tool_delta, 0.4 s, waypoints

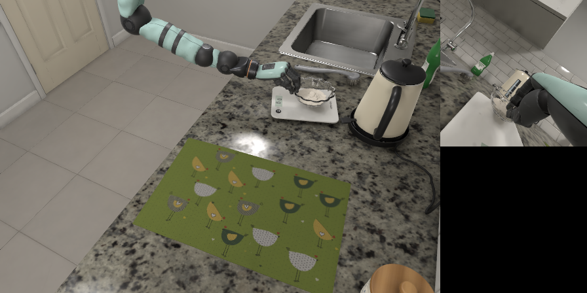R 237 662 884, 67 72 -20, 71 -70 -13, 0, tips 15 39 124, 21 52 126, 5 53 125, -12 58 121, -28 49 110. Base. Camera 738, -1 73 68, 100 1 0

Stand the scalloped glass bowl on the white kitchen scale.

R501492508502500501500t506533483i498475487m500493496r500495498l500500500 B500500500
